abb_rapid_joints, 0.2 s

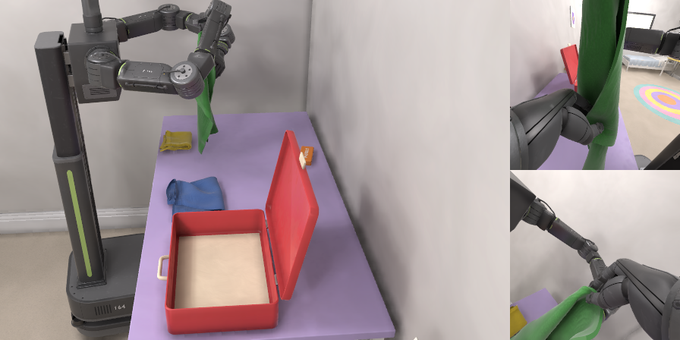R joints 87 36 -54 97 126 -71 -31, 446 -17 537, -5 42 -91, -11 90 42, 0, tips 12 34 105, 19 45 106, 2 41 107, -11 38 102, -23 40 92. L joints 96 30 -100 83 152 -70 -25, 445 12 366, -69 -14 -71, -20 98 0, 2, tips 14 -35 102, 17 -51 105, 3 -49 104, -10 -46 102, -23 -48 92. Torso joints 790. Base. Camera 166 -1968 1097, 21 84 -51, 97 -24 0
T_ROB_R: MoveAbsJ [87.2,36.3,-54.4,97.4,125.6,-70.9,-31.4], vmax, fine, tool0;
T_ROB_R: g_MoveTo 0.0;
T_ROB_R: Set_thumb [12.0,34.3,105.0];
T_ROB_R: Set_index [18.9,44.7,106.1];
T_ROB_R: Set_middle [1.9,41.1,106.5];
T_ROB_R: Set_ring [-10.8,38.5,101.7];
T_ROB_R: Set_little [-23.1,39.5,91.5];
T_ROB_L: MoveAbsJ [96.0,30.5,-100.2,82.5,151.5,-70.3,-25.3], vmax, fine, tool0;
T_ROB_L: g_MoveTo 2.3;
T_ROB_L: Set_thumb [13.7,-35.3,101.8];
T_ROB_L: Set_index [17.1,-51.0,105.1];
T_ROB_L: Set_middle [2.8,-49.3,104.2];
T_ROB_L: Set_ring [-10.3,-46.3,102.5];
T_ROB_L: Set_little [-23.4,-47.8,91.8];
Set_torso [790.2];
Set_base [0.0,0.0,0.0];

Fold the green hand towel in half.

T_ROB_R: g_MoveTo 0.3;
T_ROB_R: Set_thumb [17.0,68.4,85.7];
T_ROB_R: Set_index [15.7,25.8,97.0];
T_ROB_R: Set_middle [4.9,29.1,99.7];
T_ROB_R: Set_ring [-10.8,38.4,101.7];
T_ROB_R: Set_little [-22.6,39.7,91.2];
T_ROB_L: MoveAbsJ [96.0,30.6,-100.2,82.8,151.5,-70.2,-25.3], vmax, fine, tool0;
T_ROB_L: g_MoveTo 0.0;
T_ROB_L: Set_thumb [16.4,-57.8,90.0];
T_ROB_L: Set_index [16.9,-33.6,98.3];
T_ROB_L: Set_middle [3.6,-41.7,101.0];
T_ROB_L: Set_ring [-10.3,-44.6,102.4];
T_ROB_L: Set_little [-23.4,-47.0,91.8];
